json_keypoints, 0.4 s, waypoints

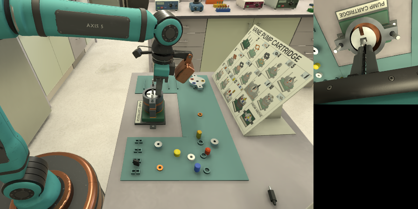R 608 157 106, -10 1 -100, 1 100 1, 4. Camera 609 -406 496, -1 78 -63, 100 0 -1
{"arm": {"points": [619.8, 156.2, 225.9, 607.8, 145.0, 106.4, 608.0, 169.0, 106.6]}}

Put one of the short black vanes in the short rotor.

{"arm": {"points": [619.8, 156.1, 225.9, 607.9, 137.4, 106.4, 608.2, 176.5, 106.7]}}
